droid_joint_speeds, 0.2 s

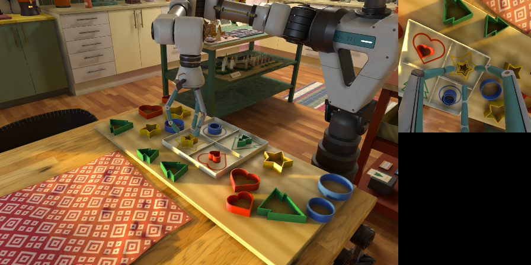R joints 118 61 -110 110 -85 82 -44, 506 -245 66, 3 1 -100, 2 -100 0, 58, tips 0 -36 199, 31 18 200, -31 18 199. Torso joints 216. Base. Camera 946 400 503, -52 -70 -50, -81 59 1

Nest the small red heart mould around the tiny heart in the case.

[0.11, 0.50, -0.03, 0.10, -0.06, 0.18, 0.21, 0.67, 0.000, 0.000, 0.000, 0.000, 0.000, 0.000, 0.000, 0.000, 0.000, 0.000, 0.000, 0.000, 0.00]
